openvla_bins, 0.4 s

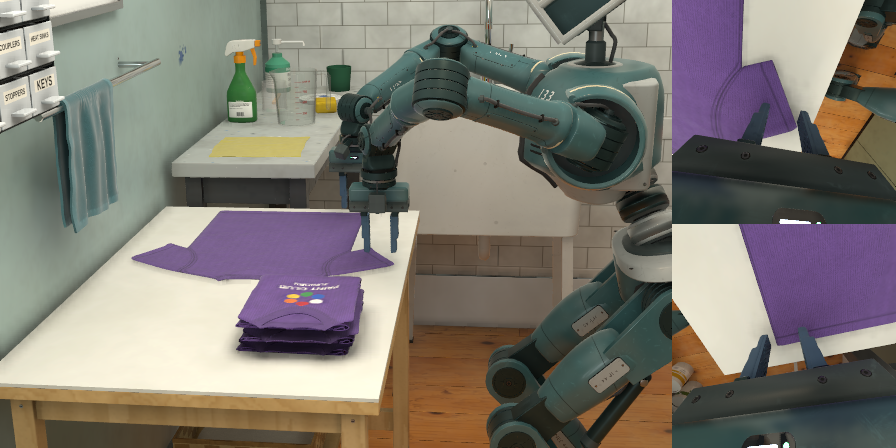R 44 -47 2258, 1 96 29, -99 -3 14, 40. L 86 41 1980, 3 96 29, 99 1 -15, 40. Base. Camera 1406, -2 -96 -29

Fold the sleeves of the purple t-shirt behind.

128 131 129 128 128 128 92 127 131 129 128 128 128 93 128 128 128
